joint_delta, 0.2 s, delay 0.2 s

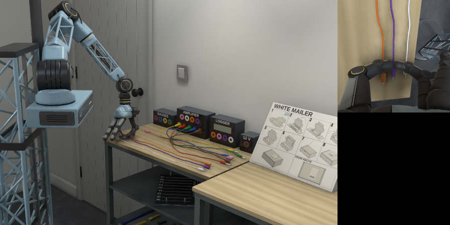R joints -101 60 -44 120 56 37 153, 309 428 12, 6 -23 -97, -71 -69 12, 0, tips 0 -12 157, 30 119 162, 0 9 160, -30 118 163. Torso joints 655. Base. Camera 548 -1797 757, -1 97 -26, 100 1 1

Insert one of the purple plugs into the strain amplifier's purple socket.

R513425516533394451452500t500504497i500490508m500491495r500491506 B500500500
